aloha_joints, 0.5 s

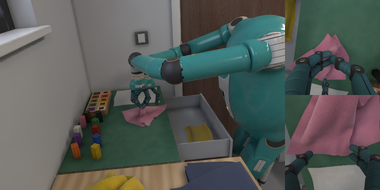R joints 68 33 -55 79 63 -90 42, 531 -107 839, 8 1 -100, 98 19 8, 85, tips 0 -55 145, 12 47 146, -12 48 147. L joints 87 30 -72 70 -97 87 85, 533 46 898, 1 0 -100, 89 46 1, 0, tips 0 2 144, 12 -10 144, -12 -10 146. Torso joints 483. Base. Camera 307 1049 1415, 19 -89 -41, -98 -16 -10
[1.516, 0.519, -1.251, 1.227, -1.693, 1.510, 1.481, 0.00, 0.000, 0.002, 0.144, 0.012, -0.010, 0.144, -0.012, -0.010, 0.146, 1.187, 0.577, -0.957, 1.384, 1.092, -1.576, 0.738, 0.67, 0.000, -0.055, 0.145, 0.012, 0.047, 0.146, -0.012, 0.048, 0.147, 0.483, 0.000, 0.000, 0.000]

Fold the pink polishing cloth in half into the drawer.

[1.516, 0.519, -1.251, 1.227, -1.693, 1.510, 1.480, 0.00, 0.000, -0.012, 0.137, 0.012, -0.003, 0.142, -0.012, 0.002, 0.141, 1.203, 0.566, -0.955, 1.343, 1.109, -1.583, 0.705, 0.39, 0.000, -0.038, 0.145, 0.012, 0.028, 0.147, -0.012, 0.026, 0.147, 0.483, 0.000, 0.000, 0.000]
